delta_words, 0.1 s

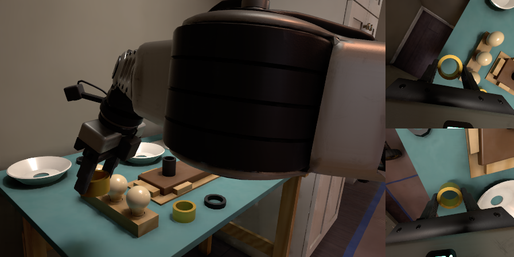R 376 302 1030, 0 100 1, -73 0 68, 53. L -162 224 466, -39 91 17, 39 0 92, 53. Base. Camera 367, 1 25 97, 100 -6 0

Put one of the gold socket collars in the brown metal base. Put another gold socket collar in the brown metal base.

R right 0 close 8 L right 0 close 8 B501500495
